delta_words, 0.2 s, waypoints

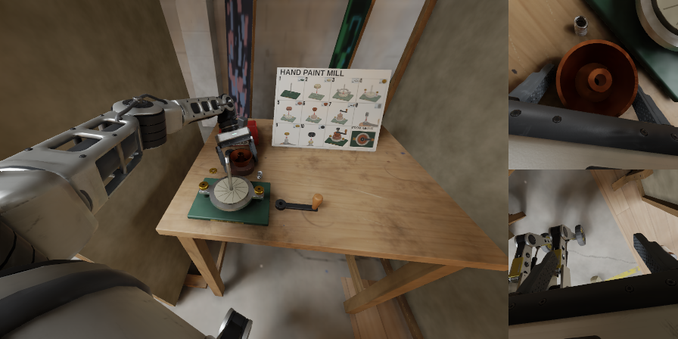R 441 258 -35, 0 100 0, 91 0 -42, 110. L -46 395 465, 29 82 -50, -86 0 -50, 106. Base. Head 25 42. Camera 413, 0 67 74, 100 0 0

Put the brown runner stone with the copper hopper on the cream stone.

R right 0 L right 0 tipaway 0 B500500500 E500500
